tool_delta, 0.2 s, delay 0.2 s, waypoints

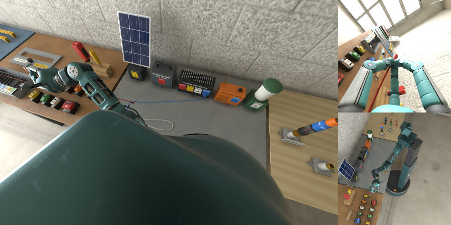R -564 398 381, -91 3 41, 34 -50 80, 1, tips 0 -10 152, 4 3 149, -9 5 152. Base. Head 41 64. Camera 720, 0 90 44, 100 0 0

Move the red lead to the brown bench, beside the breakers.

R504499505500500500499t500506497i497498498m508495495 B500500500 E498500
